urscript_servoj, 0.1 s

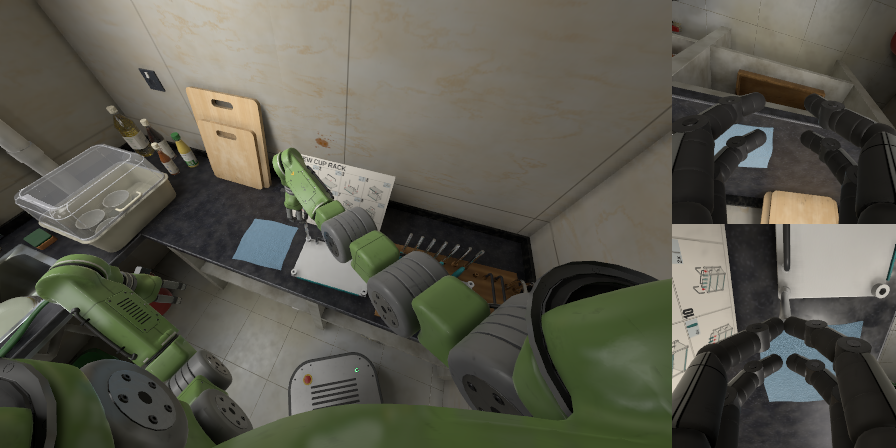R joints -23 52 10 30 143 112 12, 637 41 178, -1 0 -100, -90 44 0, 0, tips 18 -7 147, 18 8 147, -18 9 147, -18 -9 147. L joints 44 -10 40 93 126 156 -30, 397 436 205, 22 -6 -97, 26 96 0, 32, tips 18 24 146, 18 -24 147, -18 -24 147, -18 24 147. Torso joints 800. Base. Camera 106 -9 858, 57 -9 -81, -16 -99 0
servoj([-0.4040, 0.9108, 0.1710, 0.5192, 2.5026, 1.9581, 0.2152]) # right
rq_move(255) # right
set_thumb([0.018, -0.007, 0.147]) # right
set_index([0.018, 0.008, 0.147]) # right
set_middle([-0.018, 0.009, 0.147]) # right
set_ring([-0.018, -0.009, 0.147]) # right
servoj([0.7702, -0.1750, 0.7031, 1.6188, 2.1934, 2.7194, -0.5244]) # left
rq_move(191) # left
set_thumb([0.018, 0.024, 0.146]) # left
set_index([0.018, -0.024, 0.147]) # left
set_middle([-0.018, -0.024, 0.147]) # left
set_ring([-0.018, 0.024, 0.147]) # left
set_torso([0.800])
set_base([0.000, 0.000, 0.0000])

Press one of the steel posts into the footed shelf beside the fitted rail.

servoj([-0.4045, 0.9149, 0.1574, 0.5165, 2.5115, 1.9407, 0.2246]) # right
set_thumb([0.018, -0.005, 0.147]) # right
set_index([0.018, 0.004, 0.147]) # right
set_middle([-0.018, 0.006, 0.147]) # right
set_ring([-0.018, -0.006, 0.147]) # right
set_thumb([0.018, 0.024, 0.147]) # left
